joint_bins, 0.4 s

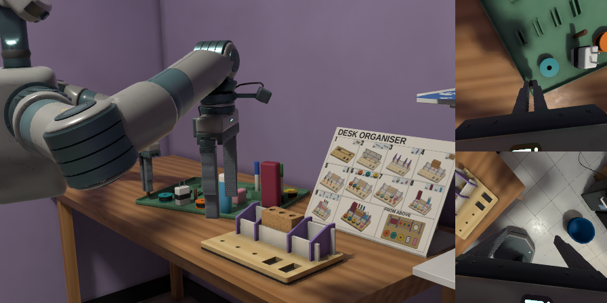R joints 86 93 -66 132 -76 104 -100, 349 -480 972, 0 0 -100, -63 -78 0, 128. L joints 83 76 -98 118 81 -77 59, 467 441 768, 0 0 -100, 25 -97 0, 10. Torso joints 612. Base. Camera -55 -1407 1269, 40 89 -20, 91 -42 -4

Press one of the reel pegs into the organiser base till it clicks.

128 128 128 128 128 128 128 255 134 104 138 145 134 112 167 1 128 128 128 128
